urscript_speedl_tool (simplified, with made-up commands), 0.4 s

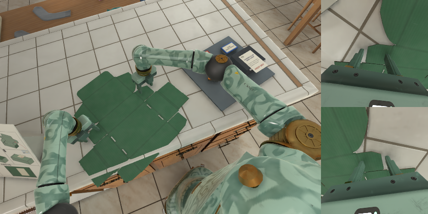R -112 704 439, -7 99 -7, 71 10 69, 60. L -348 703 202, 8 99 8, 70 -11 70, 60. Base. Camera 1648, -5 91 42, 100 5 0

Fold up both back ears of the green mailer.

right: speedl(in_tool([0.000, -0.014, 0.029, 0.00, 0.00, 0.00]), a=5)
right: rq_move(116)
left: speedl(in_tool([0.001, 0.013, 0.031, 0.00, 0.00, 0.00]), a=5)
left: rq_move(116)
set_base([0.000, 0.000, 0.000])
